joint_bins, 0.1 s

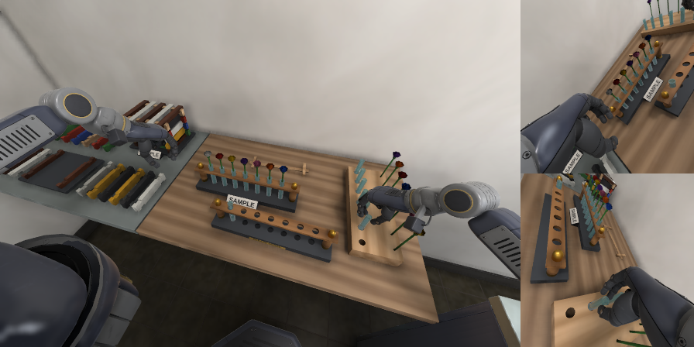R joints 63 70 -88 95 83 -59 -22, 501 -201 108, 0 0 -100, 64 77 0, 18, tips 15 31 125, 24 65 126, 6 63 126, -10 40 66, -22 40 59. L joints 91 97 -87 94 113 -58 -26, 450 410 228, 0 0 -100, -91 42 0, 32, tips 14 -23 124, 24 -70 125, 6 -70 125, -10 -40 66, -22 -39 59. Torso joints 549. Base. Camera 110 22 631, 66 19 -73, 27 -96 0

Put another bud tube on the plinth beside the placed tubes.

128 128 128 128 128 128 128 22 128 129 128 128 126 128 128 127 128 128 128 128 128 128 128 128 128 128 128 128 128 128 84 128 128 128 128 128 128 128 128 128 128 128 128 128 128 128 128 128 128 128
